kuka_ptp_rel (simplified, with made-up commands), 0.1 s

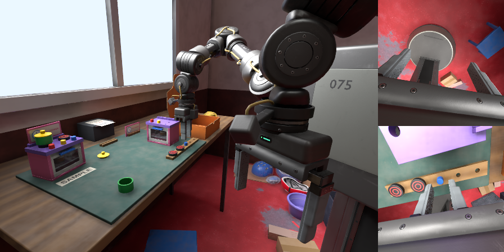R joints 33 122 -48 138 -64 10 -5, 200 -545 862, 0 0 -100, -82 -57 0, 30. L joints 131 -8 -102 122 -53 26 -136, 314 -39 931, 0 0 -100, 0 -100 0, 110. Torso joints 596. Camera 537 125 1122, -44 -85 -28, -89 46 2

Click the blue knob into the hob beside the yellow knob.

R: PTP_REL {A1 -0.12, A2 -0.49, A3 -0.39, A4 -0.04, A5 0.13, A6 -0.65, A7 0.08}
